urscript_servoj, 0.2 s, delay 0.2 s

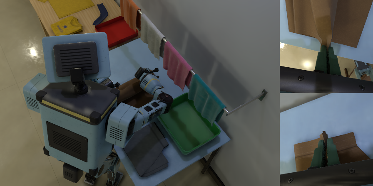R joints 82 26 -84 80 25 -77 102, 636 -200 76, 58 -29 -76, -58 -80 -13, 6. L joints 96 8 -94 123 75 -97 79, 269 -9 159, 4 7 -100, -59 -80 -8, 2. Torso joints 464. Base. Camera -520 -589 1730, 50 22 -84, 40 -92 -1
servoj([1.4247, 0.4472, -1.4662, 1.3959, 0.4435, -1.3467, 1.7826]) # right
rq_move(241) # right
servoj([1.6679, 0.1336, -1.6469, 2.1457, 1.3084, -1.6873, 1.3803]) # left
rq_move(249) # left
set_torso([0.464])
set_base([0.000, 0.000, 0.0000])

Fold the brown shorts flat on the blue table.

servoj([1.3763, 0.4934, -1.4570, 1.4343, 0.3880, -1.2725, 1.8465]) # right
rq_move(239) # right
servoj([1.6048, 0.0066, -1.7506, 2.0549, 1.2151, -1.6912, 1.4446]) # left
rq_move(254) # left
set_base([0.000, 0.000, -0.0001])
